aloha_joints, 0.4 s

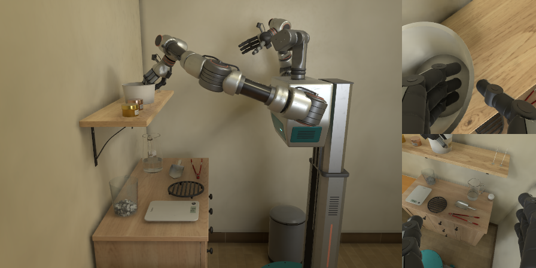R joints 74 112 2 117 -50 92 -80, 226 -381 667, 82 22 -53, 34 -93 13, 126, tips 0 -75 145, 23 74 147, 0 74 147, -23 74 147. L joints 109 4 -79 53 -99 77 -81, 717 -77 503, 57 -25 -78, -61 -76 -20, 20, tips 0 19 144, 23 -20 146, 0 -18 146, -23 -20 146. Torso joints 737. Base. Camera 440 1442 677, 3 -97 -26, -100 -3 -1
[1.907, 0.061, -1.384, 0.933, -1.733, 1.335, -1.405, 0.16, 0.000, 0.019, 0.144, 0.023, -0.020, 0.146, 0.000, -0.018, 0.146, -0.023, -0.020, 0.146, 1.292, 1.953, 0.036, 2.043, -0.879, 1.603, -1.404, 1.00, 0.000, -0.075, 0.145, 0.023, 0.074, 0.147, 0.000, 0.074, 0.147, -0.023, 0.074, 0.147, 0.737, 0.000, 0.000, 0.000]

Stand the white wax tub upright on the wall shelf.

[1.958, 0.036, -1.362, 0.869, -1.706, 1.378, -1.442, 0.42, 0.000, 0.038, 0.145, 0.023, -0.036, 0.147, 0.000, -0.036, 0.147, -0.023, -0.037, 0.147, 1.296, 1.952, 0.035, 2.042, -0.879, 1.605, -1.404, 1.00, 0.000, -0.075, 0.145, 0.023, 0.074, 0.147, 0.000, 0.074, 0.147, -0.023, 0.074, 0.147, 0.737, 0.000, 0.000, 0.000]
